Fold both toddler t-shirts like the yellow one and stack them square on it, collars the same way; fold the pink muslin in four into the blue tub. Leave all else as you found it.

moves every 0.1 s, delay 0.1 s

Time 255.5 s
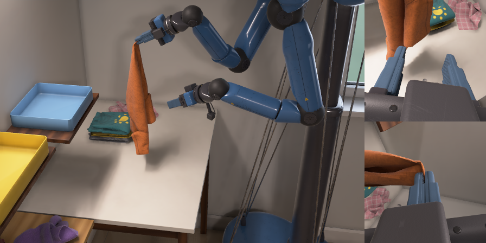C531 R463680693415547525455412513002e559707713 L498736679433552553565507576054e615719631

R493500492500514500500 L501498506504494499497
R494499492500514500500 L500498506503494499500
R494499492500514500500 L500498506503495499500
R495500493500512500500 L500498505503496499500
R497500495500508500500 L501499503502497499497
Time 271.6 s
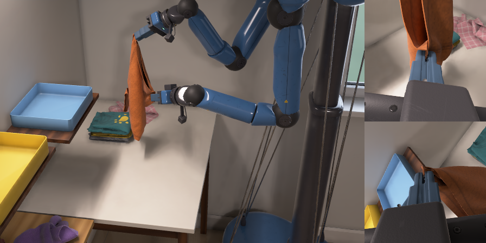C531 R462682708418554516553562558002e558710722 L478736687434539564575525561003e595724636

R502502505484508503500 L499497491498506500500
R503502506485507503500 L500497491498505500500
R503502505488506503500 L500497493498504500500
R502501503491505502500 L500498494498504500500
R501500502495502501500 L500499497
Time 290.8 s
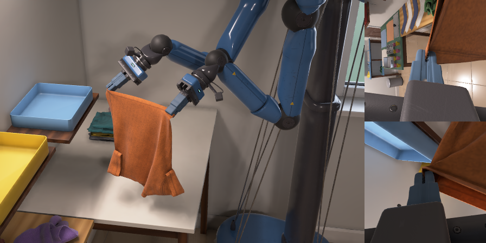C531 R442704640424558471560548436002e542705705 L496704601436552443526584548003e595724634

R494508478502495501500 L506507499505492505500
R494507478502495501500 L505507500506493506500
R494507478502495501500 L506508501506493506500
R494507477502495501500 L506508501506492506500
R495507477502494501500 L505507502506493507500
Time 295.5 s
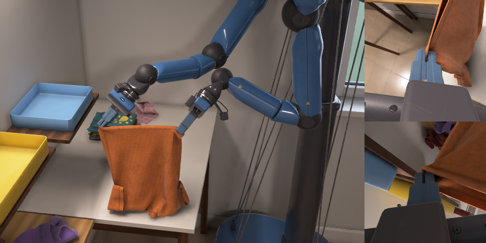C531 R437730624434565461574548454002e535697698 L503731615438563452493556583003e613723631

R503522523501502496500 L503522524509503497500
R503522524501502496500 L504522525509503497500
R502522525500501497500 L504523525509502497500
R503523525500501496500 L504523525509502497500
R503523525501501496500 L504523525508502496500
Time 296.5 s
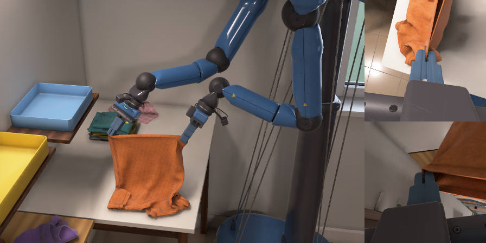C531 R440756652444576466579536451002e540707713 L506756642446581477505530595003e612722628

R503519522501501496500 L503519523504501495500
R502514516 L502514517504501496500
R501508508500500499500 L502508509
hold
R500499500
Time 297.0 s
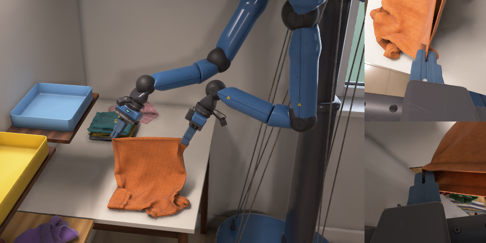C531 R441764661448578467580533450002e542710718 L507764651451586482508524597003e608723628

hold
hold
hold
hold
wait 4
R501505507500500499500 L501505507501500499500
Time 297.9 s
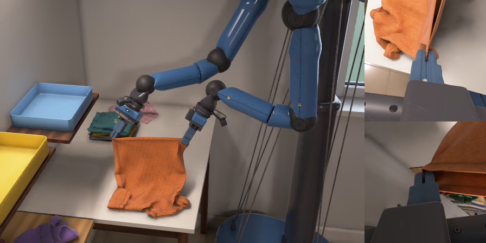C531 R441764660448578467580533450002e542710718 L507764651451586482508524597003e608723628

R501512515501500498500 L502512515502500498500
R502519523501500498500 L503518522503500497500
R503522527500501498500 L503522527504501496500
R503524528501501498500 L504523529504501495500
R503523527501500497500 L504523528504501495500
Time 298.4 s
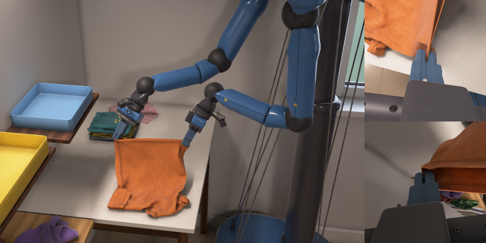C531 R442772670450580468581531450002e543712722 L508772660455588486509520598003e604724629

R504523526501500497500 L504523526504501496500
R504523526501500498500 L504523526504501496500
R504524525501500499500 L504524525503501495500
R504523525502500499500 L504523525503500496500
R503523525502501500500 L504523524503500496500
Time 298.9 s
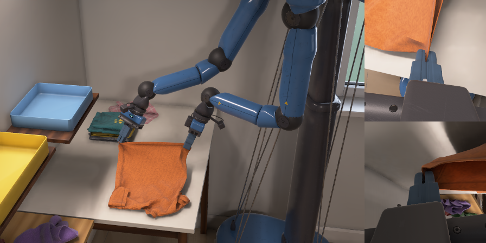C531 R444785684453583469583528451002e544713727 L510785675463592492512513598003e597724633

R503523524502501501500 L504523524502501496500
R503521521502501500500 L504521522502500496500
R503519519502501500500 L504518519502500496500
R503516517502501501500 L503516517502501496500
R502515516502501501500 L503515517502501496500
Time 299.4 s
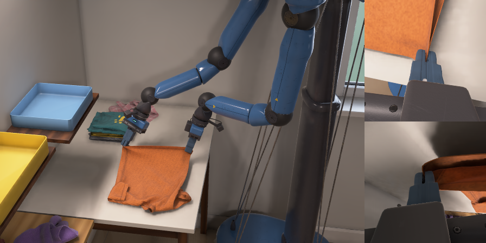C531 R446799698453584473582530451002e543713731 L512799688470595495513509599003e588723641

R502514515502501501500 L503513515501500495500
R502511513502500501500 L502511513501500496500
R502509510 L502508510501500497500
R501506506501501500500 L502506506501500497500
R500502503 L501503503
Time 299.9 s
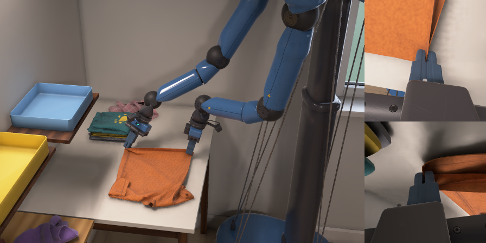C531 R447805704451584476581533452002e542713732 L513805695476597497513506599003e583722646

hold
hold
hold
hold
hold
hold
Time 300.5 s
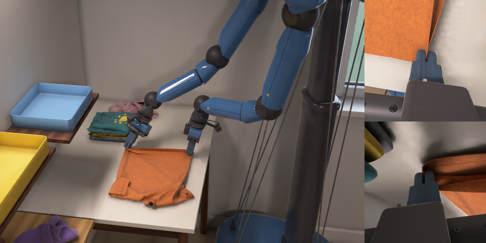C531 R447805705451584477581533451002e541713732 L513805696478597498513505599003e582722646

R500500500500499501510 L500500500500500500510
R500501500500499501508 L501501500500500499500
hold
R500499500500500500515 L500501501501500499518
R501500501 L500501502501500498500
R502500501500500500508 L500501502
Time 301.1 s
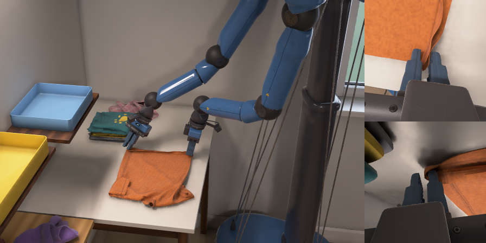C531 R447805705451584476581534452010e541713732 L513806696479598498513505599020e582722647

R503500503500499501500 L500501505500501498500
R504499507501498501500 L501501509500501498500
R506498511502497501500 L502501513501500498500
R508498513502497501500 L502501516501500498500
R508497511502497501500 L502500515500500498500
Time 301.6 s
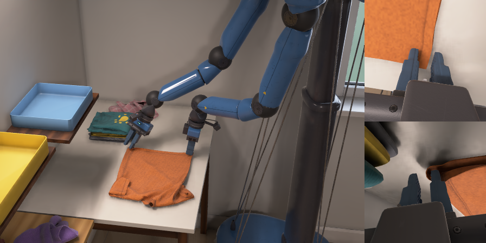C531 R449805708451584476582535455018e545715734 L514807700483599499514503599021e579721650

R508495508502497500507 L501499511500502498507
R507492504505494501500 L500497505500508499500
R507489500508492502513 L499493501499513501512
R507485498509491501500 L498487499499515503500
R507480497509491501507 L498482499499515503505
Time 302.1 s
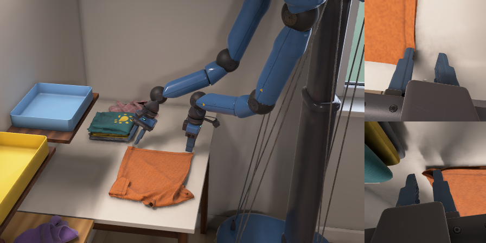C531 R453802712451584478585540466030e553718736 L514806705485599500525504597033e577720652

R508475495509491502500 L497477497499515503500
R508474493509491502503 L497475497499514503500
R505477493507493501500 L498478497498512502500
R503482494505495500500 L498483497498509501500
R501490496503497500500 L498491498499505500500
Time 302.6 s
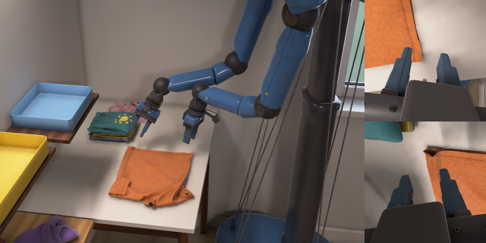C531 R457789709452586484587547487040e561721736 L512793703480598503550508586038e581722648

L499497499500501500503
hold
hold
hold
R501499500
